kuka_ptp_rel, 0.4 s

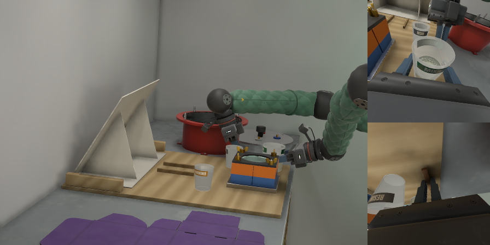R joints 97 70 -92 95 -70 111 47, 681 -541 31, -40 13 -91, -31 -95 0, 11. L joints 117 -15 -112 106 31 -72 -61, 600 -449 51, 82 -47 -32, -50 -87 0, 67. Torso joints 458. Base. Camera 1301 1446 576, -20 -96 -21, -98 19 7

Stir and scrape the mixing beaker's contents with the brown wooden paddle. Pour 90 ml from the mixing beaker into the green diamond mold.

R: PTP_REL {A1 0.45, A2 -0.12, A3 0.37, A4 -0.20, A5 0.29, A6 0.75, A7 0.20}
R: GRIP(0.2)
L: GRIP(64.0)
